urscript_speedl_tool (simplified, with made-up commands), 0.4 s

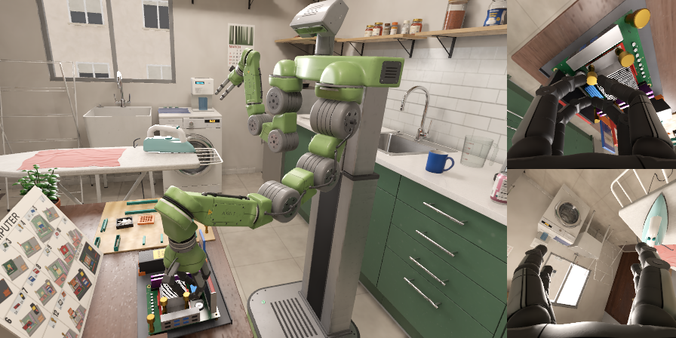R -127 150 1649, -45 62 64, -54 39 -75, 126, tips 18 -74 147, 18 74 147, -18 74 147, -18 -74 147. L -138 542 612, 2 98 19, -97 -2 25, 12, tips 18 14 147, 18 -14 146, -18 -6 143, -18 6 143. Base. Camera 1381, 1 34 94, 100 -4 0

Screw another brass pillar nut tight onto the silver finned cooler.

right: speedl(in_tool([0.000, 0.001, -0.001, 0.00, 0.00, 0.00]), a=5)
right: rq_move(0)
right: set_thumb([0.000, 0.000, 0.000])
right: set_index([0.000, 0.000, 0.000])
right: set_middle([0.000, 0.000, 0.000])
right: set_ring([0.000, 0.000, 0.000])
left: speedl(in_tool([-0.001, 0.013, -0.017, -0.14, 0.01, -0.73]), a=5)
left: rq_move(227)
left: set_thumb([0.000, 0.026, 0.009])
left: set_index([0.000, -0.035, 0.012])
left: set_middle([0.000, -0.016, 0.005])
left: set_ring([0.000, 0.016, 0.005])
set_base([0.000, 0.000, 0.000])
